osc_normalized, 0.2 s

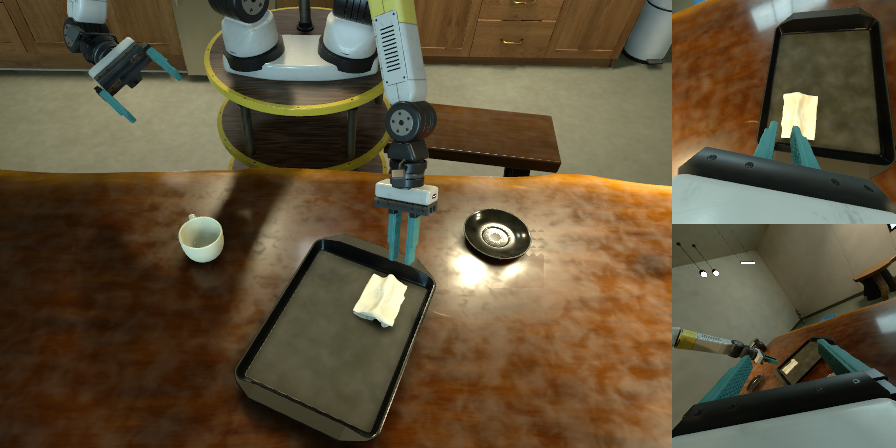R 535 -262 318, 71 70 -7, 63 -68 -38, 110. L 758 230 104, 50 -1 -87, -47 -84 -26, 24. Camera 1364 93 874, -67 1 -75, 0 100 1

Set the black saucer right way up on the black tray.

[0.000, -0.001, 0.000, 0.000, 0.000, 0.000, -1.00, -0.227, 0.174, -0.004, 0.168, -0.046, -0.052, 0.61]
